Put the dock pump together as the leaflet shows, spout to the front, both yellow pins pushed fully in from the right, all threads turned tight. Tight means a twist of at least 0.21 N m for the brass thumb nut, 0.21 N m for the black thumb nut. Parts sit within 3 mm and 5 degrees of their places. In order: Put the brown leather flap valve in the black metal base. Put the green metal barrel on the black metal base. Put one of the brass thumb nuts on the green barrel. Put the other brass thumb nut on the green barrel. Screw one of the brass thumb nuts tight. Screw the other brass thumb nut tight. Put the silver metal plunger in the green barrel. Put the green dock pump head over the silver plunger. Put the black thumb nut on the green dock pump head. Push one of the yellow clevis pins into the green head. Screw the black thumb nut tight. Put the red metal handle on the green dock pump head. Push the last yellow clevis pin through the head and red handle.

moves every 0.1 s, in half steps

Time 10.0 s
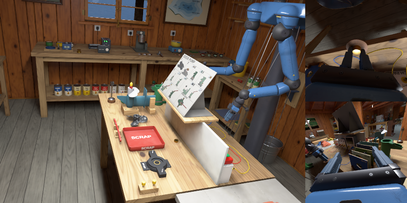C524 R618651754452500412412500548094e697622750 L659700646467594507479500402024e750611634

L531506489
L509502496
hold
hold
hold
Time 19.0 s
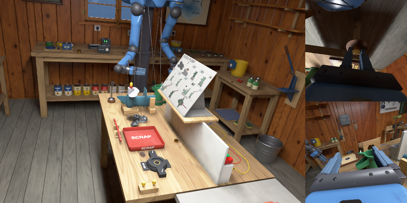C524 R497651740600500499499500400094e463622811 L572700830509594467596500528024e538610915

hold
hold
hold
hold
R500504500 L500504500
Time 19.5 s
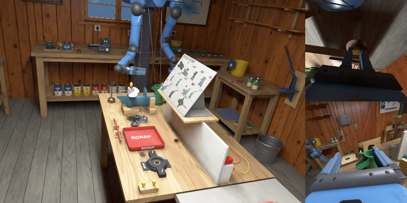C524 R497651740600500499499500400094e463622811 L572700830509594467596500528024e538610915

R501516502e500516500 L500516500e500516500
R501530502e500534500 L500530500e499532503
R500540500e500542500 L501540502e500542500
R499550498e498540497 L500550500e501542497
R499548498e498540497 L500546500e501542497
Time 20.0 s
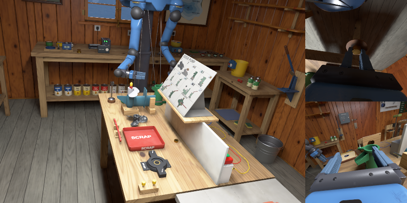C524 R497662740600500499499500400094e463630810 L572711830509594467596500528024e538618914

R500542500e500540500 L498542501e500540500
R501540502e500540500 L498540501e500540500
R501538502e500540500 L500538500e500540500
R500536500e500540500 L500536500e498540501
R500538500e500540500 L500538500e500540500
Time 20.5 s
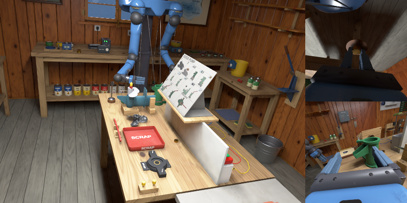C524 R497673740600500499499500400094e463641810 L572722830509594467596500528024e538629914

R500540500e500540500 L500538500e500540500
R500540500e500540500 L500538500e500540500
R500536500e501540502 L500536500e498540501
R498528501e501540504 L500528500e498538504
R498514501e501528504 L500514500e498524504
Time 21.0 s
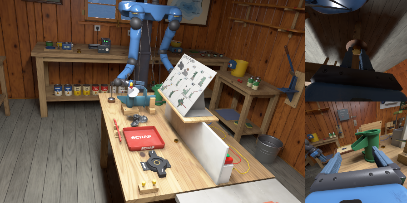C524 R497682740600500499499500400094e463652811 L572732830509594467596500528024e538640915

R500504500
hold
hold
hold
R515512476 L500500500
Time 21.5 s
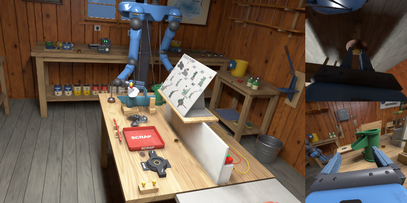C524 R497683739600500499499500400094e463654811 L572732830509594467596500528024e538641915

R532526450500498500500
R542536434
R545538427500498500500 L500500500
R540532437
R528524455
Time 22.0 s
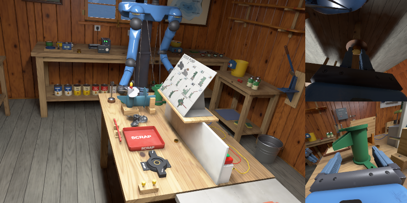C524 R508692722600499501501500400094e460650790 L572732830509594467596500528024e538641915

R515514478501500502500
hold
R500500500
hold
hold
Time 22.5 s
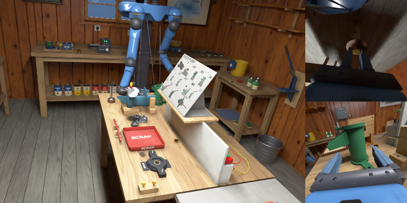C524 R509693720600500501501500400094e460649786 L572732830509594467596500528024e538641915

R523502499 L518470488500494500500
R548502500500502500500 L539440476500488500500
R556502501 L553420472500486500500
R555502500 L558412469500484500500
R555500500 L559408466500482500500
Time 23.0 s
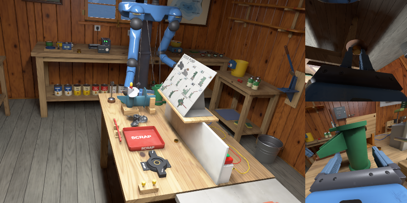C524 R522693720600500500500500400094e464649787 L584713823513594469592500539024e533643909

R553500501 L559408466500482500500
R552500502 L560406467500482500500
R548500500498500501460 L560408467500482500500
R528498498498500501460 L559408466501482497500
R507498500500502500460 L557412467501484497500
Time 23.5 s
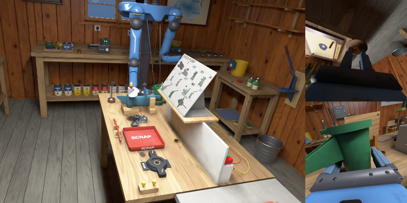C524 R534693720600500500500500400080e468649786 L600687814519594471584500554024e539650894

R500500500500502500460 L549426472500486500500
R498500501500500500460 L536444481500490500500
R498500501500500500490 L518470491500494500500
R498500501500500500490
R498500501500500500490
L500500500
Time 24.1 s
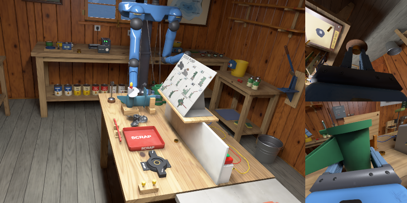C524 R534693720600500500500500400077e468649787 L607678811520594473580500560024e547653883

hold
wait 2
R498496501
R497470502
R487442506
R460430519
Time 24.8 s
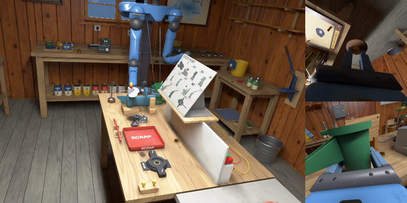C524 R531687721600502500500500400077e467651792 L607678810520594473580500560024e547653883

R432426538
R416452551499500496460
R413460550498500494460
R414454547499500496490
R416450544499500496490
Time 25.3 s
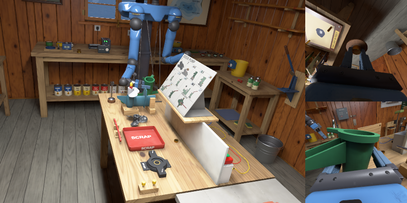C524 R508677734600502500500499400088e463654809 L607678810520594473580500560024e547653883

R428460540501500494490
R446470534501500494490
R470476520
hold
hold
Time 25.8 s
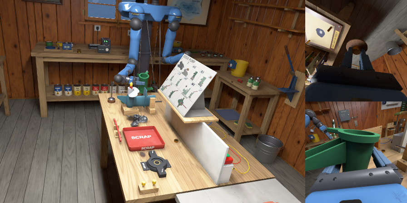C524 R498673740600501500500499400088e464654814 L607678810521594473580500560024e547653883

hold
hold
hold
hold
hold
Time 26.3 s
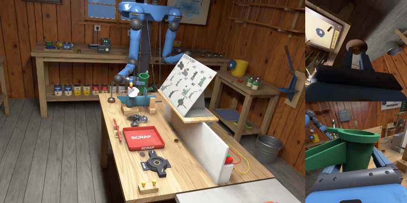C524 R498673739600501500500499400088e464654813 L607678810521594473580500560024e547653883

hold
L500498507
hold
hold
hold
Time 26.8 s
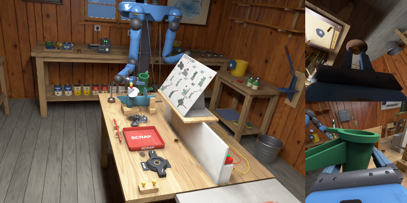C524 R498673739600501500500499400088e464654813 L607678811520594473580500560024e547653884

R511504505490500499500
R522520505477500498500
R528526506474500498500
R528526506474500498500
R522526505479498497500
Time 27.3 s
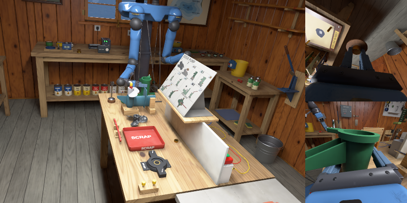C524 R504682740600501500500476403088e464654813 L607678811520594473580500560024e547653884

R515522504486498497500
R505518504492500498500
R501514504
R499508503502500499500
R499506503
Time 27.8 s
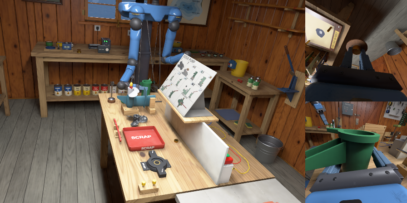C524 R506688740600501500501471404088e463654811 L607678811521594473580500560024e547653884

hold
R501494504
hold
hold
R502502503500500500510
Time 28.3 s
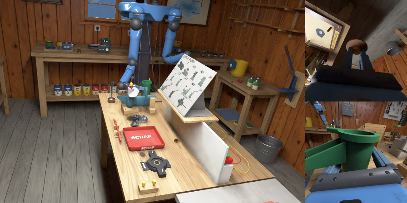C524 R505689740600500500500471404088e463654810 L607678811521594473580500560024e547653884

hold
hold
hold
R501502502502500499500
R500506500512500499500
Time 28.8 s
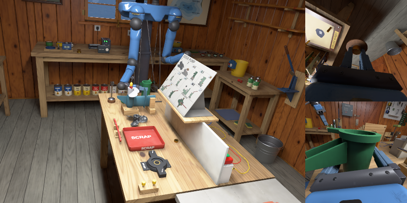C524 R506689740600499500500473404094e463653810 L607678811520594473580500560024e547653884

R499510498520498501500 L500498500
R499512498524498501500
R500512500524498501500
R500512500524500501500
R501510497523500502500
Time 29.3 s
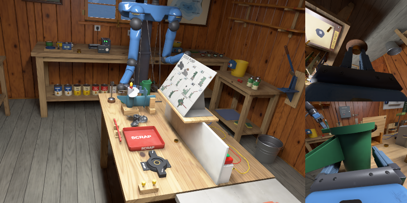C524 R506693740600500501501496400094e462653807 L607678811520594473580500560024e547653884

R500506500514500500500
R500500500
R500498500500500500500
R500498500498500501460
R500500500500500500460
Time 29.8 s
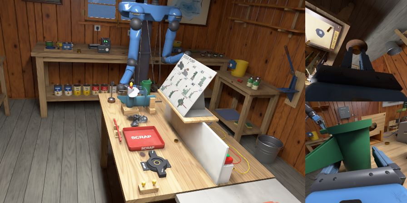C524 R506693740600500502502499400094e462653806 L607678811521594473580500560024e547653884

R500500500500500500460
hold
R500498500500500500460
R500498500500500500460
R500498500500500500490
R500498500500500500490
R500498500500500500490
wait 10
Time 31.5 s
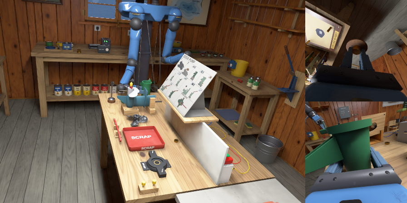C524 R506693740600500502502500400077e462653806 L607678811521594473580500560024e547653884

R501480502
R498462501
R494446499
R488430501
R479430504
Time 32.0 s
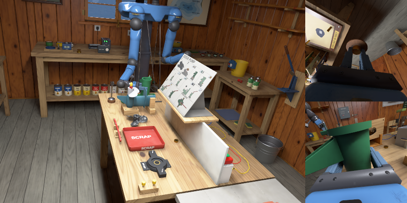C524 R504683739600501502502500400077e463654811 L607678811520594473580500560024e547653883

R472436504499502496500
R472444502
R475450502501502497500
R486466500
R497482502
